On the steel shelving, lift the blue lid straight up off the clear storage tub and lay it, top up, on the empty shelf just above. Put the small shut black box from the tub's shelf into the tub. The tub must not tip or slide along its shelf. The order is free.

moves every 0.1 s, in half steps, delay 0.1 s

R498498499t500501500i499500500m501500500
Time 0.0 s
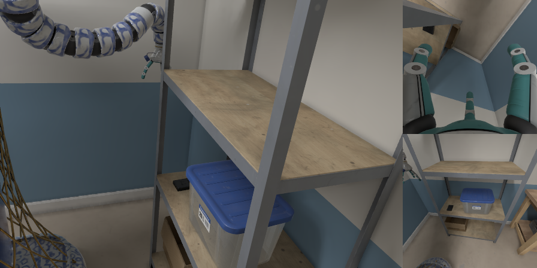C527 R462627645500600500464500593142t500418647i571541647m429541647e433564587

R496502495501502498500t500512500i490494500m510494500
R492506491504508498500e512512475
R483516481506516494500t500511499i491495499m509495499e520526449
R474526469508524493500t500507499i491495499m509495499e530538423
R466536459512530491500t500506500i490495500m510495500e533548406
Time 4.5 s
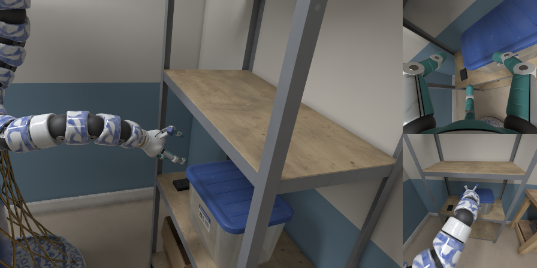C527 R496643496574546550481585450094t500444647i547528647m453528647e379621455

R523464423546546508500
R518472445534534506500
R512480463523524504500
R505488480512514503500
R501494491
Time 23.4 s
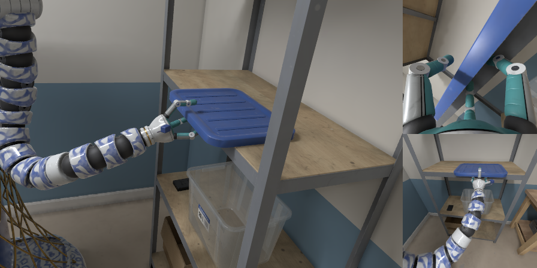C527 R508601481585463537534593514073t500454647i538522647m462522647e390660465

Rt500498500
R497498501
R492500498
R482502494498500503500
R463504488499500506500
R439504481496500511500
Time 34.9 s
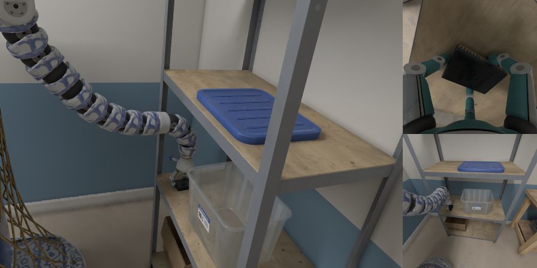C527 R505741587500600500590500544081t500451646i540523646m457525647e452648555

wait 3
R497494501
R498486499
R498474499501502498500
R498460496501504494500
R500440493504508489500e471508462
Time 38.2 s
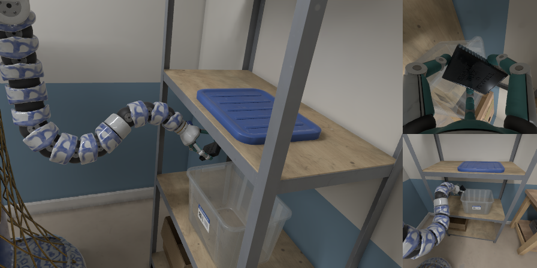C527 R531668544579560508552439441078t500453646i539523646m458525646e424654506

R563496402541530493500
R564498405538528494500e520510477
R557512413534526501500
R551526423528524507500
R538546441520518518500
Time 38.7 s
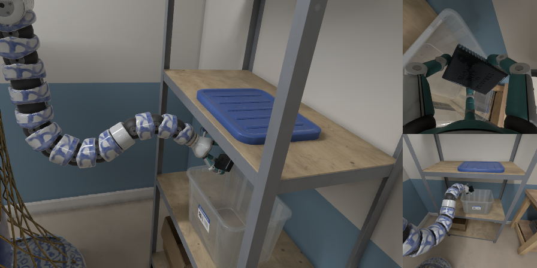C527 R543669526582556508539455420078t500453646i539523646m458525646e426655502

R524570458514514529500
R513594473505508540500
R505606484499504546500
R501610494497502549500
R498616496496500551500
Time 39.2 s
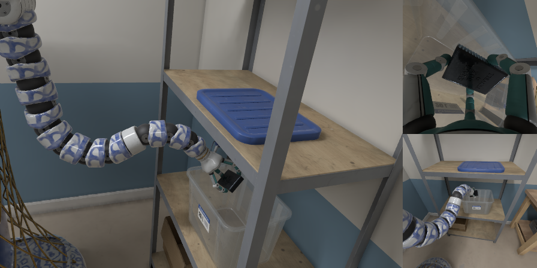C527 R549683517571570506538470412078t500453646i539523646m458525646e436654502

R499614497494500550500i477490494m523490496
R498614496494500550500
R498608496495500545500
R498602496497500542500
R498594496497500537500
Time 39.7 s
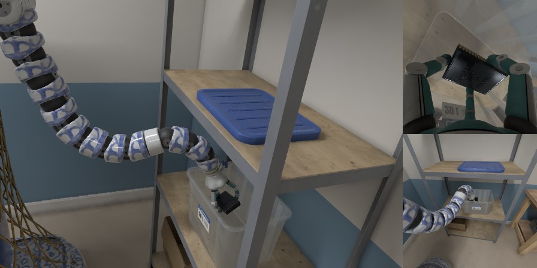C527 R548708516543590504546482413078t500454646i539523646m457525646e452650505

R499584497497500533500
R501574498497500529500
R501566498498500524500
R501560498498500520500
R498556499498500515500
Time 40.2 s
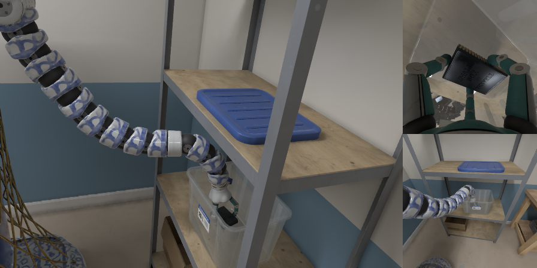C527 R548727515521598502549491413078t500454646i539523646m457525647e468644509

R502546501
R499540502e545474503
R502526501499500502500e533478498
R500516500t500514498m524490495e525484496
R497508501e517488498
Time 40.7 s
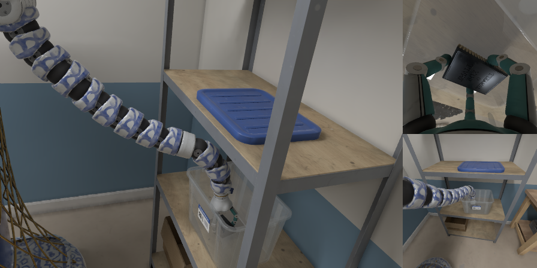C527 R548738514514599501550494413078t500454646i539523646m457525647e479638511

R502498501e510492499
Re507494500
hold
hold
hold
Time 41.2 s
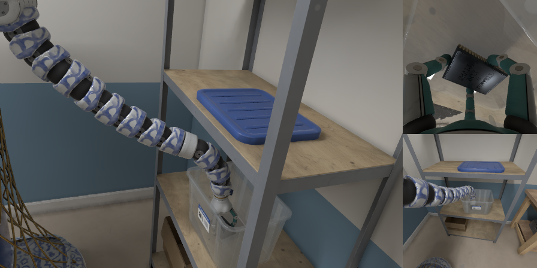C527 R549738515514599501550494413078t500454646i539523646m457525646e479637511

hold
hold
hold
R500496504
hold
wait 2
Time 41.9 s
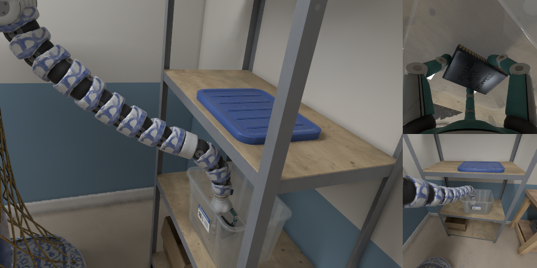C527 R549738515514599501550494413078t500454646i539523646m457525646e480637511

hold
R497498501t500508499i487494498m514495499
Rt500501500i499499500m501499500
Rt500498500i502501500m498501500
Rt500496500i503502500m497502500
Rt500492500i507504500m494503500
Ri507504500m494503500
Rt500496500i505502500m497501500
Rm501499500
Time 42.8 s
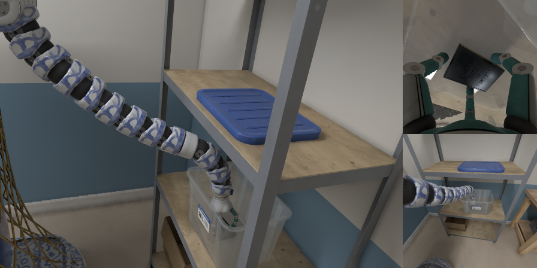C527 R549738515514599501550494413093t500446647i545527647m452529647e480637511

R497494501
R497490501
R497480501501500498500
R499466502500500496500
R498456503501500491500
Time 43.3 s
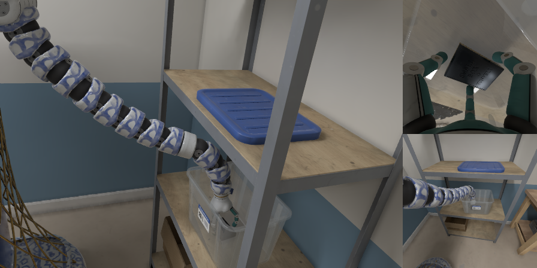C527 R549736515514599501550494413094t500445647i547527647m452528647e478638511

R494448503502500489500
R494440503502500485500
R494432503501500482500
R491428504501500478500e434526474
R493416505503500471500e429522459
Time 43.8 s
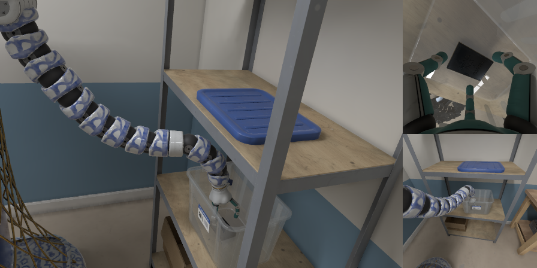C527 R549725515523597502549490413094t500445647i547527647m452528647e468645510

R489406507503500467500e422518443
R491382511502498460500e417510436
R489376515503498458500e417508443
R489370515504498454500
R488368514505498452500
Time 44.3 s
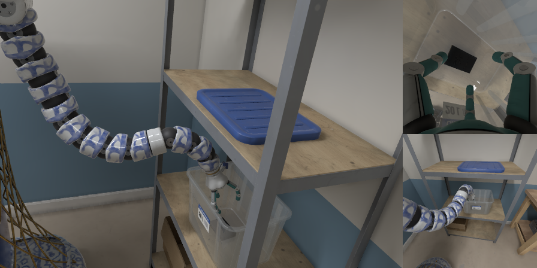C527 R548705516545589504545480413094t500445647i547527647m452528647e453648500

R489364512506500450500
R487366511506500450500
R482372508505500452500
R470384504505498455500e425510466
R450404494505498459500e413516459
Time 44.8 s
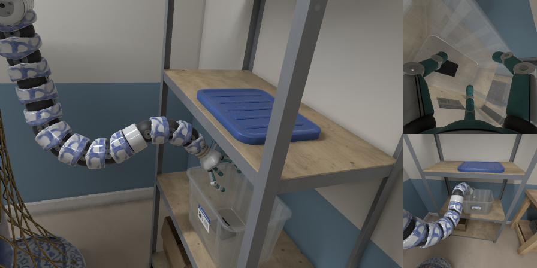C527 R546678518572569506537469413094t500445647i547527647m452528647e437650494

R429422487505496464500e401520452
R403454476504496470500e379528449
R388468470503494474500
R375486465503494479500
R370490462504492481500
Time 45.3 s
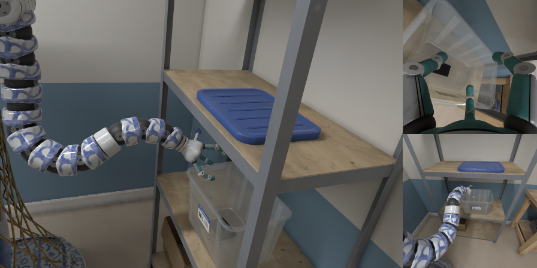C527 R531665515585551510532464413094t500445647i547527647m452528647e417654485

R377494466503494483500e352514449
R389496468502494485500
R414498476503496488500
R437498485
R462500490501498494500
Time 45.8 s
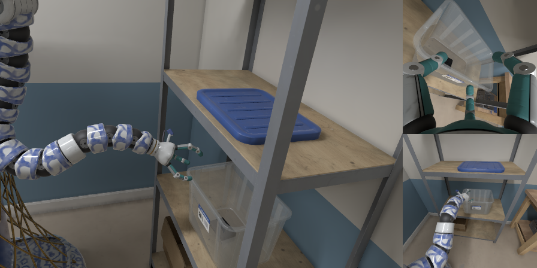C527 R509664509589542514532462413094t500445647i547527647m452528647e389657476

hold
hold
hold
hold
hold
hold
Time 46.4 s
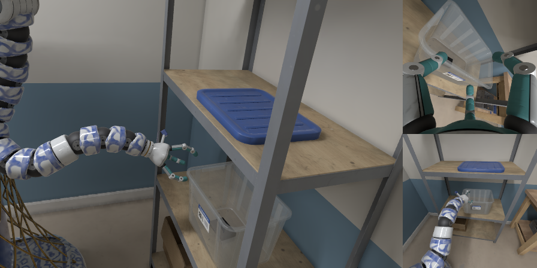C527 R505664507590540515531461413094t500445647i547527647m452528647e383657474

hold
R498500499
hold
hold
hold
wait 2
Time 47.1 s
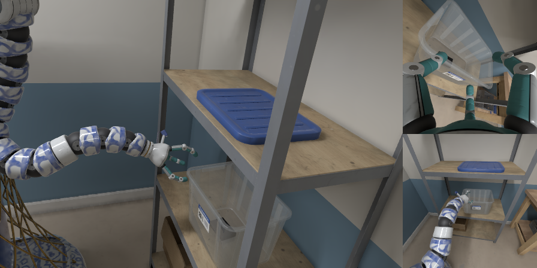C527 R505664507590540515532461413094t500445647i547527647m452528647e383657474

hold
hold
hold
hold
hold
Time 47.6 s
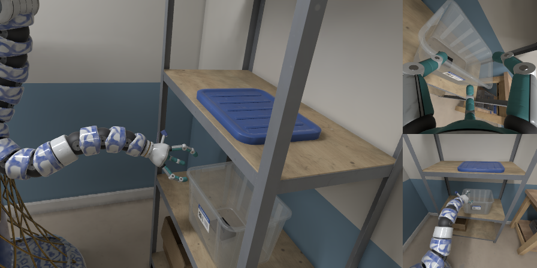C527 R505664507590540515532461413094t500445647i547527647m452528647e383657474

done
